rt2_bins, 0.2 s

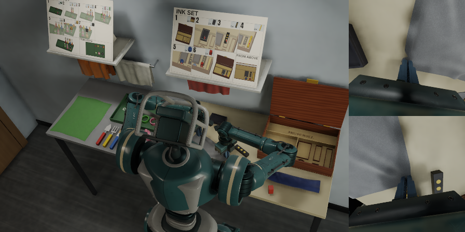R 383 -61 14, 0 0 -100, 89 -46 0, 5. L 470 123 16, 0 0 -100, -92 40 0, 3. Base. Camera -568 -419 1512, 56 36 -75, 39 -91 -15

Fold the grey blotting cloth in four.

0 127 128 130 128 128 128 239 128 128 128 128 128 129 245 128 128 128
